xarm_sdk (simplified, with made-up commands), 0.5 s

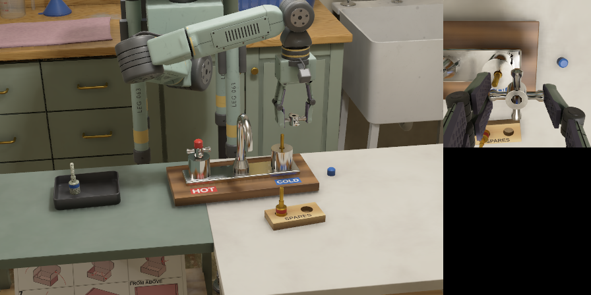R 561 222 163, 0 1 -100, -7 100 1, 55. Camera 2087 -123 838, -89 10 -44, 12 99 -2
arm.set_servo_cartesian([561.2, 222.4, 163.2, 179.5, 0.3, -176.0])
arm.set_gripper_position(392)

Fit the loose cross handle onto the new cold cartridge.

arm.set_servo_cartesian([567.4, 193.8, 147.2, 179.9, 0.1, -176.1])
arm.set_gripper_position(313)
